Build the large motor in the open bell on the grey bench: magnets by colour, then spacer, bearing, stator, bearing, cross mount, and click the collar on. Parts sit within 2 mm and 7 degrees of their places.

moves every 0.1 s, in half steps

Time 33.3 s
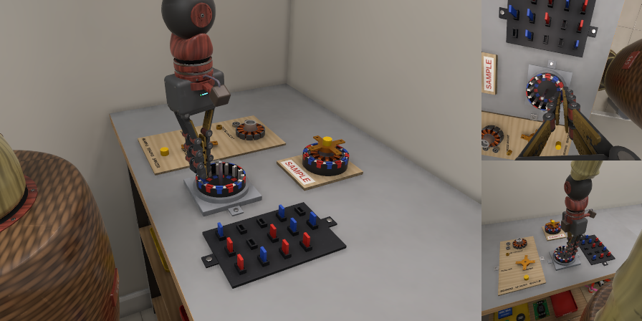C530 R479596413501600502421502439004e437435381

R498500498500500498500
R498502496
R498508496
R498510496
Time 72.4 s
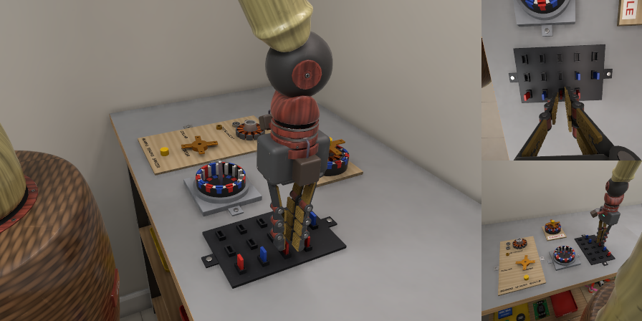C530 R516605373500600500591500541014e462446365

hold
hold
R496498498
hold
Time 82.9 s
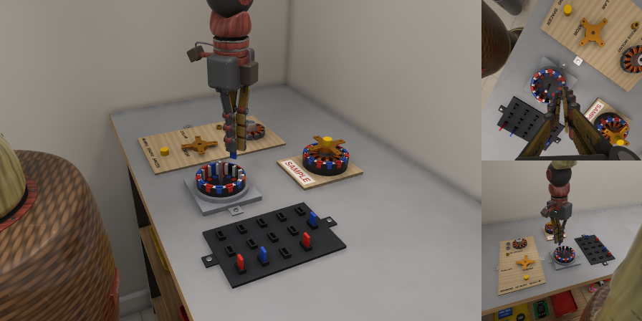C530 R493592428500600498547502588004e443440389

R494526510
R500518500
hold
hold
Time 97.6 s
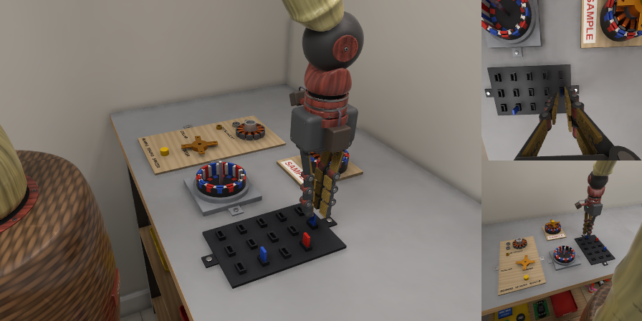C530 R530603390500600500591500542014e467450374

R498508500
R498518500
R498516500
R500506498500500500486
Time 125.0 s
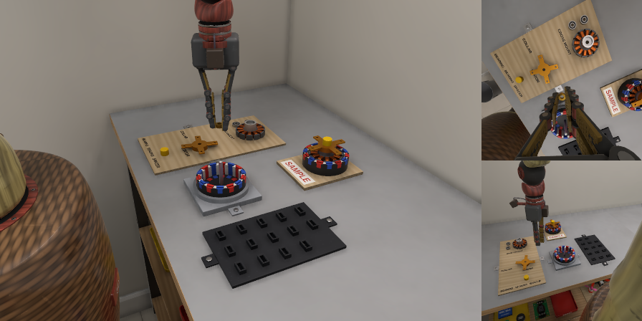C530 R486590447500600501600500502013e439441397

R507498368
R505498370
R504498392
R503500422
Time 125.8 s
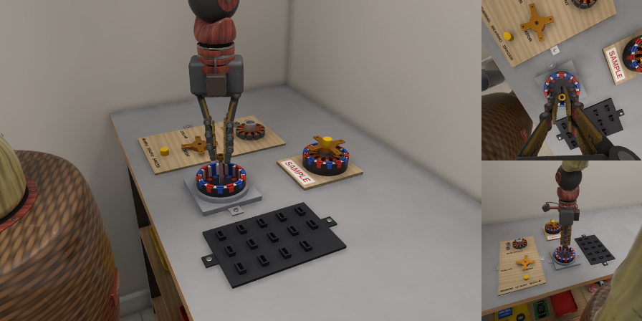C530 R488592420500600500600500502013e438437383

hold
hold
hold
hold
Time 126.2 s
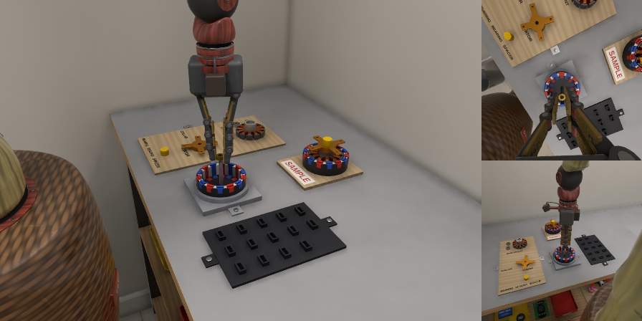C530 R488592419500600500600500502013e438437383

hold
hold
hold
R500500498502500500500
R500504498
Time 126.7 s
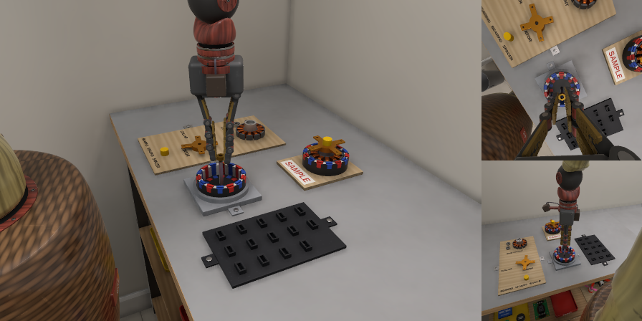C530 R488592420500600501600500502013e438437383

R498508498502500500500
R498510498
R498518498
R498526498
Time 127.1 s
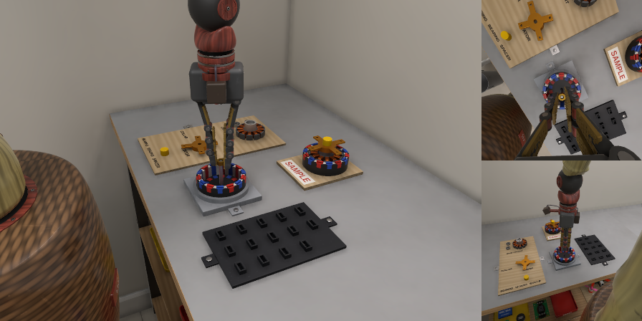C530 R488595420500600501600500502013e440439384

R498534498
R498536498
R498536498
R498532498
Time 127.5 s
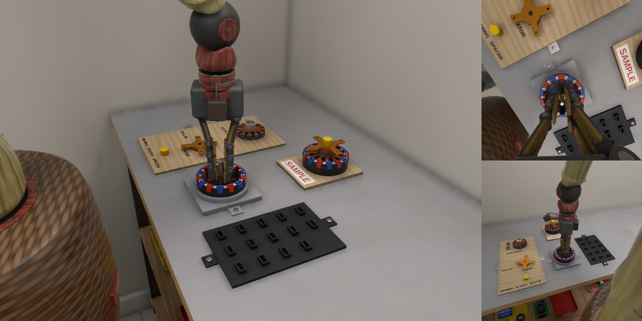C530 R488604420500600501600500502013e445443387

R500522498
R498514498
R498508498
R498504498
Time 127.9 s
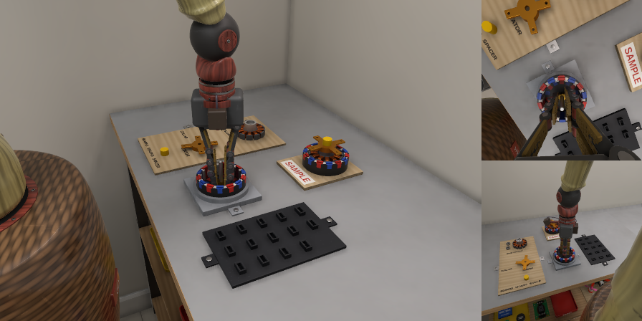C530 R488608420500600501600500502013e447445389

hold
R500498498
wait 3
R500496498500500500510
R500496498500500500509
hold
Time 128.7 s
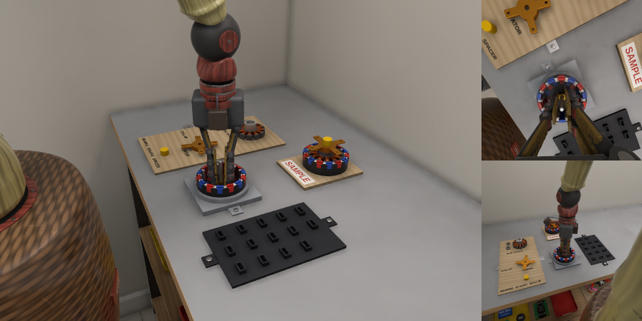C530 R488608420500600501600500502013e447446389

hold
hold
hold
R496494498
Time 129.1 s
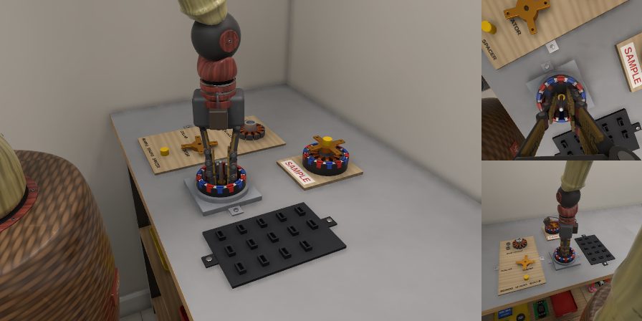C530 R488607420500600501600500502022e447446389

R496480496
R498460496
R500434498
R498420500
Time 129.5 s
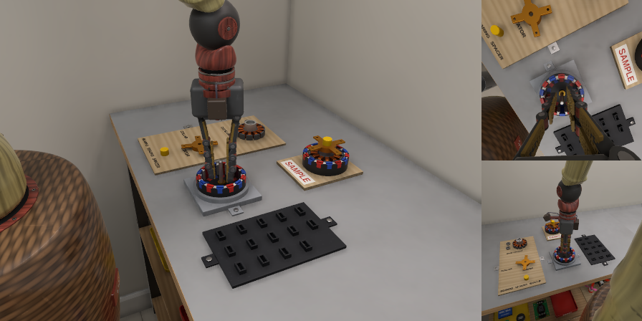C530 R488601420500600501600500502022e443441386

R503430514
R505456534500504500504
R515480574500508500500
R522492605500510502500
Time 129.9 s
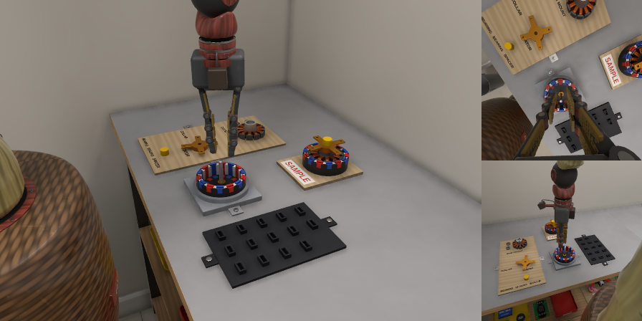C530 R488591424501600501600499500022e439438386

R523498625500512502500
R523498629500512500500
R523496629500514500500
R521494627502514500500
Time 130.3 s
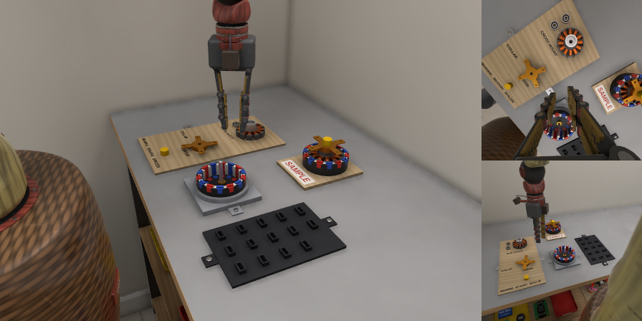C530 R494591454500600499600500491026e444445401

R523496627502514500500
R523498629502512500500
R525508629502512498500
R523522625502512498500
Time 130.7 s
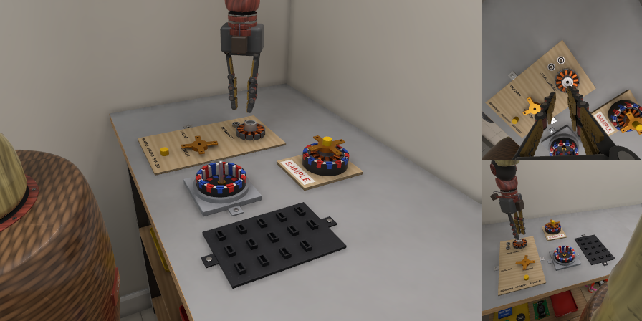C530 R499591481500600499598500481026e449455416

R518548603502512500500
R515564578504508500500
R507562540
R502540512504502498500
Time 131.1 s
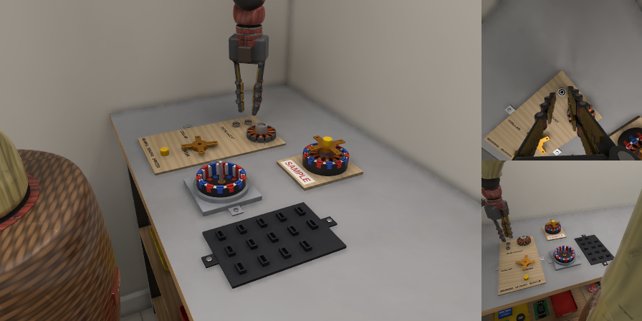C530 R502603498499600499597500476026e454469429

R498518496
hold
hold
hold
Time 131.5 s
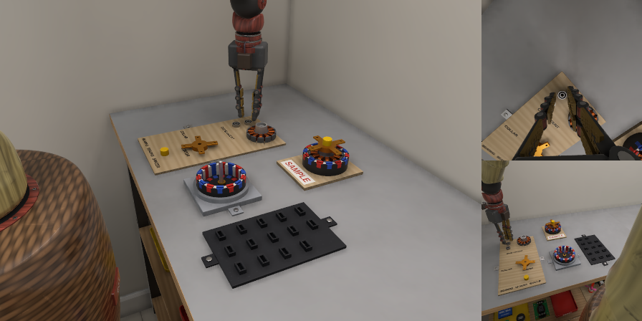C530 R502606498500600500597500475026e454470430

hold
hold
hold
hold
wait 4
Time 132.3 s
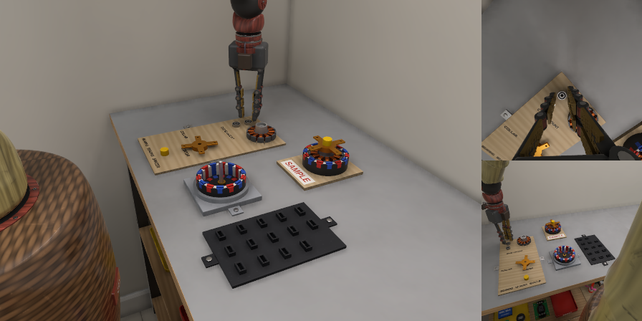C530 R502606498500600500597500475026e454471430

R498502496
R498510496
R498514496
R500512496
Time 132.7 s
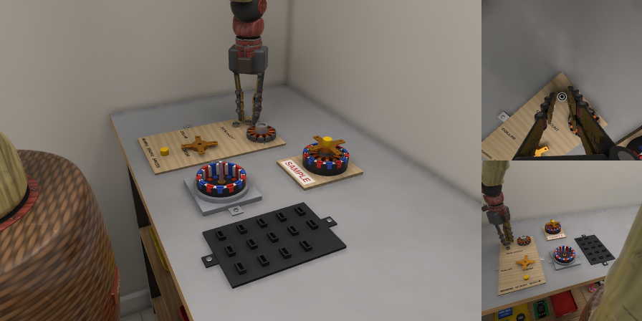C530 R502609498500600500597500475026e454472430

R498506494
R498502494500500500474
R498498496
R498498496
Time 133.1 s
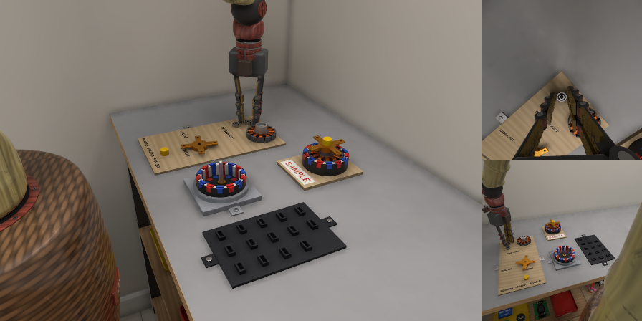C530 R502610497500600500597500475026e455473431

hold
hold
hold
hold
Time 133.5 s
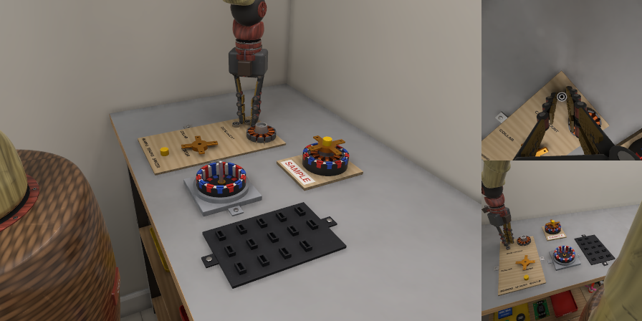C530 R502610497500600500597500475020e455472431

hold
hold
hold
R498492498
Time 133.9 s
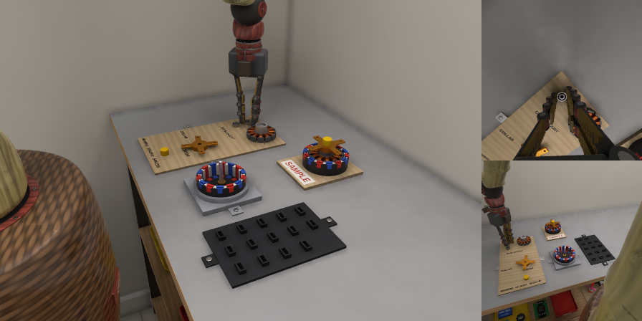C530 R502610497500600500597500475020e455472431

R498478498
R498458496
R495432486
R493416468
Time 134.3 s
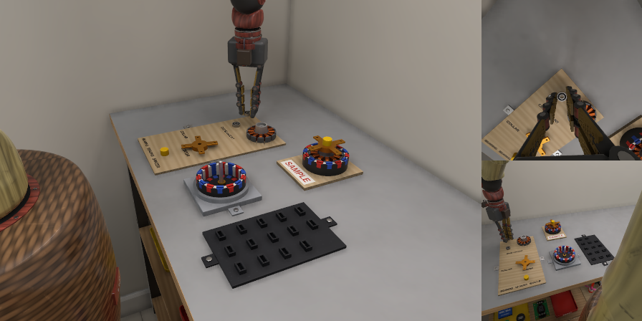C530 R502601496500600500597500475019e453468428

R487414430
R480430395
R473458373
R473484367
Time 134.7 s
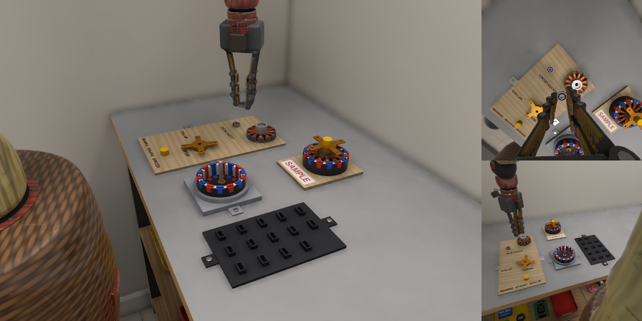C530 R499589478501600501597500475019e447452413

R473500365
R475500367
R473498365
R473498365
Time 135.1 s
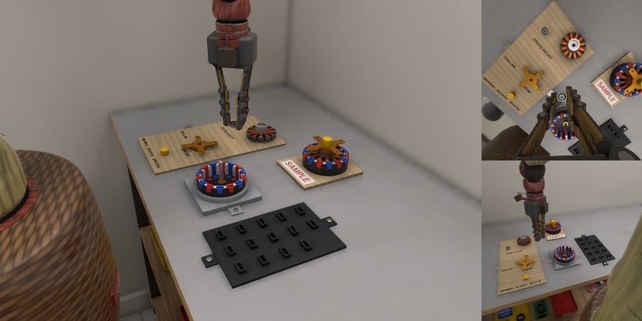C530 R493589448500600501597500475019e443443398

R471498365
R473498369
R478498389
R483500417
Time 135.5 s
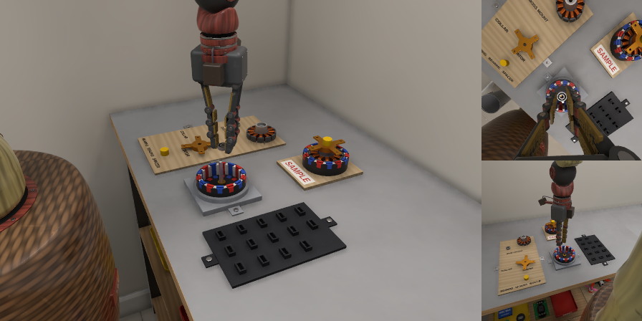C530 R488589423500600501597500475019e437437384

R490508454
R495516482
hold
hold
